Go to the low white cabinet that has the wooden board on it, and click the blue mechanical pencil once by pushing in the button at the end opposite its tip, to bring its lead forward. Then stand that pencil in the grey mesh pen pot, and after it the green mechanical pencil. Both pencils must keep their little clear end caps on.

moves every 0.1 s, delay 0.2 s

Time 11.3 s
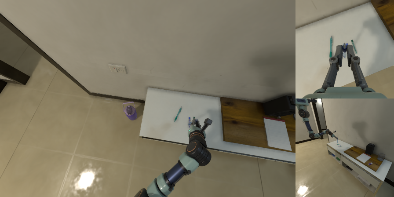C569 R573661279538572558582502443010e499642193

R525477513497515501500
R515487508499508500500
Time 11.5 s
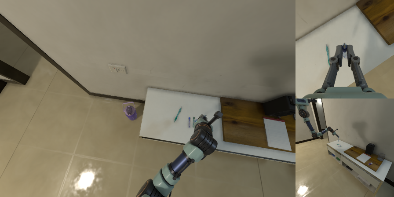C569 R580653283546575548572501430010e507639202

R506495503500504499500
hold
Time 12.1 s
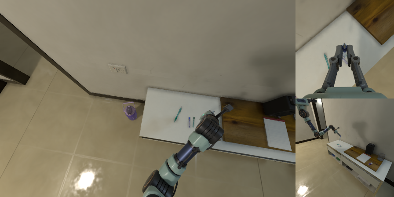C569 R584650285550575543566500425010e510638207

B501491500
B502483500
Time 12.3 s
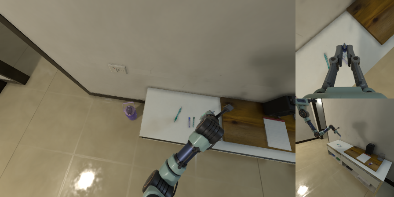C569 R584650285550575543566500425010e510638207

B503476500
B503471500
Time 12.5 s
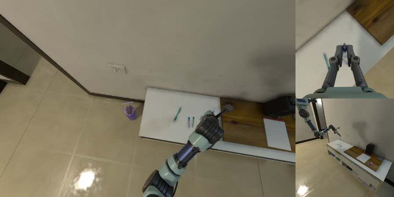C569 R584650285550575543566500425010e510638207

B504465500
B505459500
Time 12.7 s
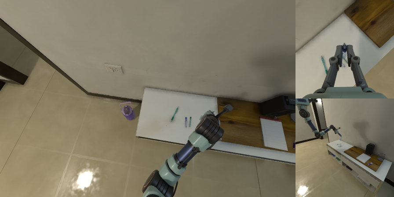C569 R584650285550575544566500425010e510638207

B505453501
B506448501
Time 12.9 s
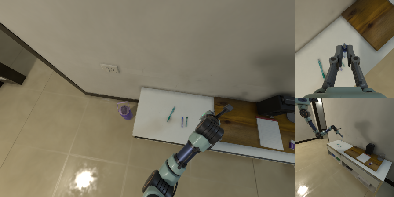C569 R584650285550575543566500425010e510638207

B506443500
B507439500
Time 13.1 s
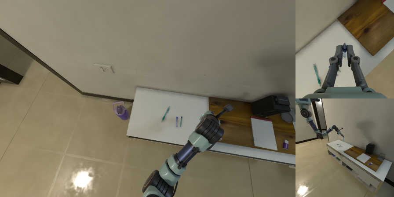C569 R584650285550575543566500425010e510638207

B507436500
B508433501
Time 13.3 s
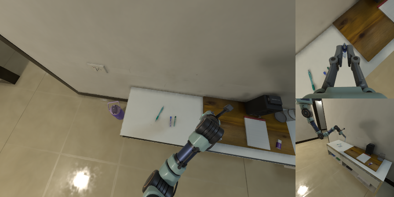C569 R584650285550575543566500425010e510638207

B508430501
B508428500
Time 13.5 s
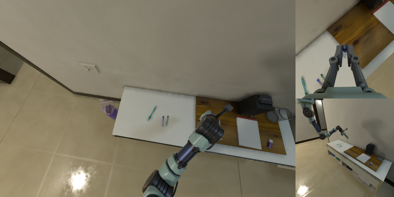C569 R584650285550575543566500425010e510638207

B508429500
B508428500
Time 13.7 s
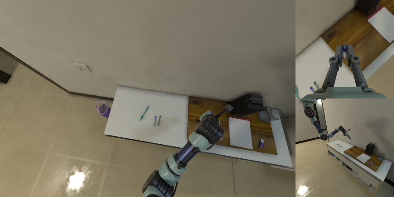C569 R584650285550575544566500425010e510638207

B508427501
B508427501
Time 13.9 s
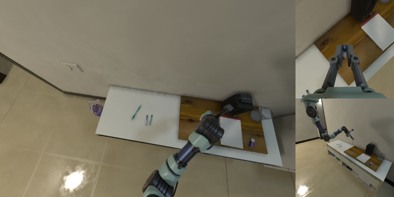C569 R584650285550575544566500425010e510638207

B508430500
B508432500
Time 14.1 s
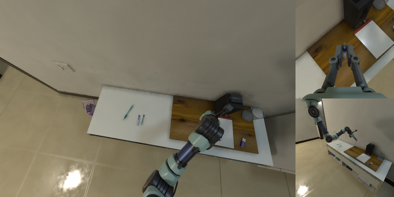C569 R584650285550575544566500425010e510638207

B508434500
B507437501
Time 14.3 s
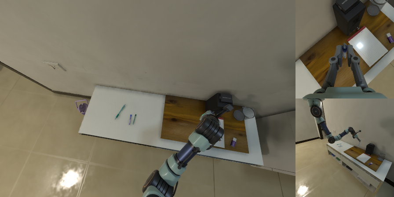C569 R584650285550575544566500425010e510638207

B506442501
B506446500
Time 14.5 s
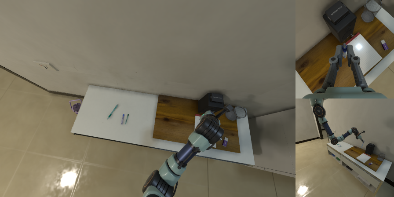C569 R584650285550575544566500425010e510638207

B506451500
B505455500
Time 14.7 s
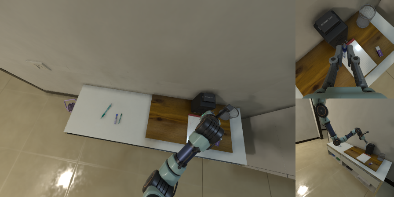C569 R584650285550575543566500425010e510638207

B504461500
B504467500
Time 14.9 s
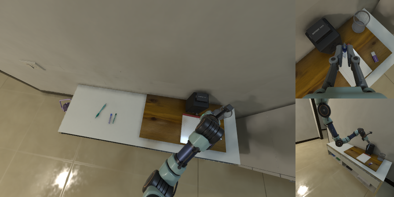C569 R584650285550575544566500425010e510638207

B503474500
B502481500
